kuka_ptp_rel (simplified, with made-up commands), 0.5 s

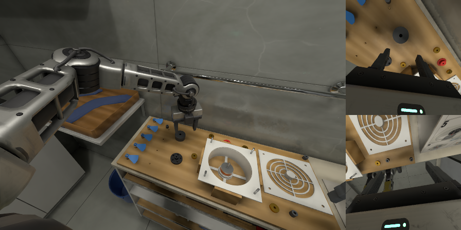R joints 117 77 -123 116 -88 82 -143, 369 -354 969, 0 0 -100, 0 -100 0, 110. L joints 95 26 -110 83 -88 69 -93, 517 118 916, 9 0 -100, 50 -86 5, 68. Torso joints 438. Base. Camera 120 29 1322, 73 27 -63, 35 -94 0

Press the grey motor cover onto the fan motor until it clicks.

L: PTP_REL {A1 -5.55, A2 -1.62, A3 0.18, A4 -11.88, A5 2.44, A6 -0.21, A7 -10.87}
